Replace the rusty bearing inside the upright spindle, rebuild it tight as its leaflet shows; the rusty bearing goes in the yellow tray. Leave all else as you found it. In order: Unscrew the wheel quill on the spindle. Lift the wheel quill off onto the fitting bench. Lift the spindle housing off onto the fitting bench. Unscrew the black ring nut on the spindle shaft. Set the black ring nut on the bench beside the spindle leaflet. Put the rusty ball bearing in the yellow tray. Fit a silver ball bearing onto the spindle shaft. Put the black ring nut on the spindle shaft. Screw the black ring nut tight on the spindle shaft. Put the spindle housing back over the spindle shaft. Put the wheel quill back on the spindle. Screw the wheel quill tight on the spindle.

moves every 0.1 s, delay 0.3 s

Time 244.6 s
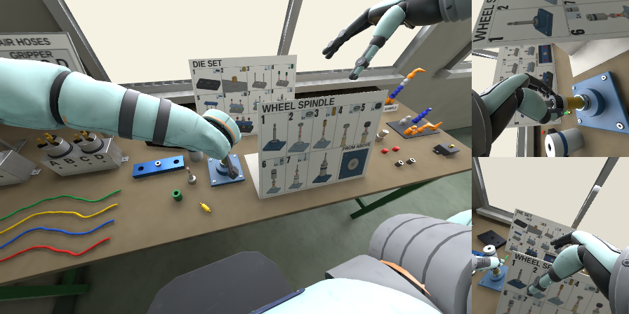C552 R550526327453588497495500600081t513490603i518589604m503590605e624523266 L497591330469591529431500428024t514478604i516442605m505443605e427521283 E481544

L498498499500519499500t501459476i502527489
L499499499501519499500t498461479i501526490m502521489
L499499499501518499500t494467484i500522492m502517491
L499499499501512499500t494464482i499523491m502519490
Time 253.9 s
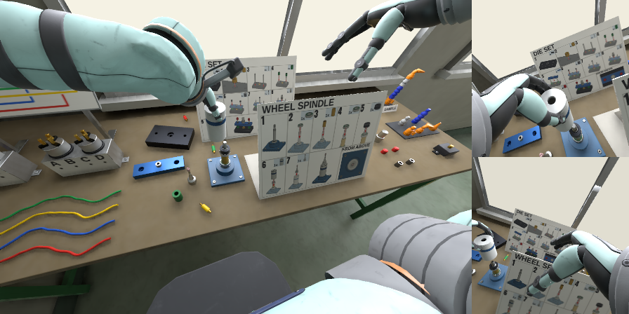C552 R550526327453588497495500600081t513490603i518589604m503590605e624524266 L494559331539591517539500408044t512489605i520433605m504432605e418509275 E481544

hold
hold
L499496497
hold
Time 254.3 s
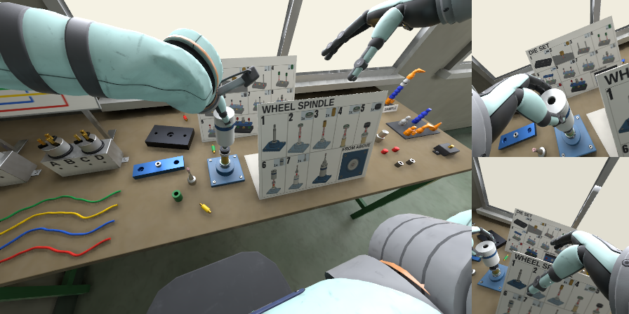C552 R549526327453588497495500600081t513490603i518589604m503590605e624524265 L497561330539591516539500408044t512489605i520433605m504432605e419509275 E481544

hold
hold
L499500498500500501500
L500504498499500502500
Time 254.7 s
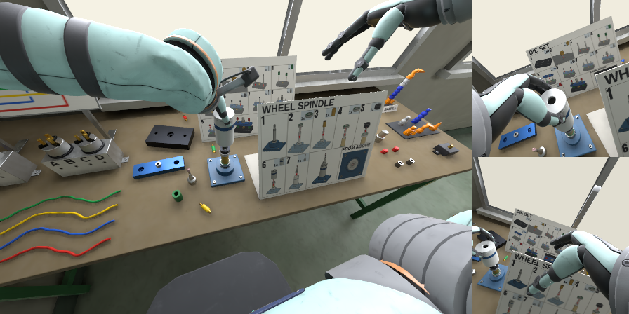C552 R550526327453588497495500600081t513490603i518589604m503590605e624524266 L496561330539591516539500408044t512489605i520433605m504432605e419509275 E481544

L500505499
L500505499
L499509498
L499512497
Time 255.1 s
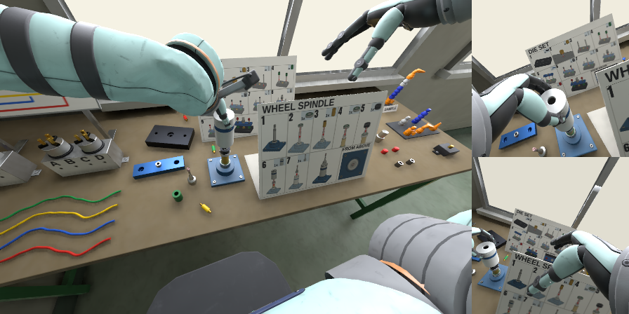C552 R550526327453588497495500600081t513490603i518589604m503590605e624524266 L497563330537591516539500408044t512489605i520433605m504432605e420510276 E481544

L499512497
L499511498
L499510498
L499510498
